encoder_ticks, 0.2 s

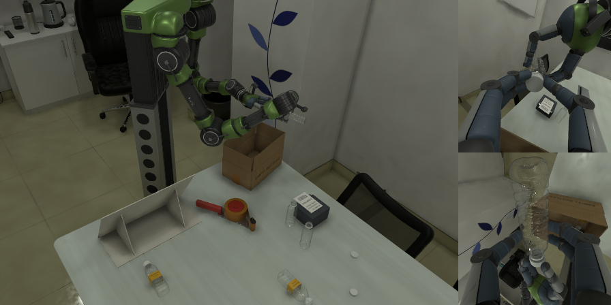R joints 0 20 109 68 -94 141, 552 -46 1166, -3 52 -85, -30 -82 -49, 36, tips 0 -26 145, 12 27 146, -12 27 146. L joints -33 -20 129 50 -25 54, 488 -25 1174, 97 -21 -10, -19 -97 17, 21, tips 0 22 145, 12 -13 146, -12 -19 146. Torso joints 733. Base. Camera 550 -1582 2131, -13 77 -62, 98 19 2
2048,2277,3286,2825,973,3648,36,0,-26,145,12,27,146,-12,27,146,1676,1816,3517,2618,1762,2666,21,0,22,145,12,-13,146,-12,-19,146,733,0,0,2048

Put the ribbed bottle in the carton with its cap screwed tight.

2048,2277,3286,2826,973,3647,20,0,-10,139,12,13,143,-12,14,143,1676,1816,3517,2618,1763,2665,6,0,13,143,12,-8,144,-12,-10,143,733,0,0,2048
